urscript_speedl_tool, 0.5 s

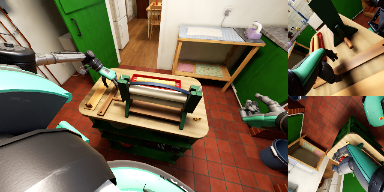R 374 292 228, 26 9 96, -3 100 -8, 15, tips 15 31 125, 24 62 126, 7 61 125, -10 40 66, -22 39 59. L -223 501 523, -1 100 0, -98 -1 21, 56, tips 15 -11 124, 24 -82 125, 7 -82 125, -10 -40 66, -21 -39 60. Base. Head 32 47. Camera 561, -1 75 66, 100 2 0

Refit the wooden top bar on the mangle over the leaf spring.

speedl(in_tool([0.000, 0.000, 0.000, 0.00, 0.00, 0.00]), a=5) # right
rq_move(214) # right
set_thumb([0.000, 0.000, 0.000]) # right
set_index([0.000, 0.000, 0.000]) # right
set_middle([0.000, 0.000, 0.000]) # right
set_ring([0.000, 0.000, 0.000]) # right
set_little([0.000, 0.000, 0.000]) # right
speedl(in_tool([0.000, 0.003, 0.073, 0.00, 0.00, 0.05]), a=5) # left
rq_move(106) # left
set_thumb([0.000, 0.000, 0.000]) # left
set_index([0.000, 0.000, 0.000]) # left
set_middle([0.000, 0.000, 0.000]) # left
set_ring([0.000, 0.000, 0.000]) # left
set_little([0.000, 0.000, 0.000]) # left
set_base([0.000, 0.000, 0.000])
set_head([0.00, 0.00])
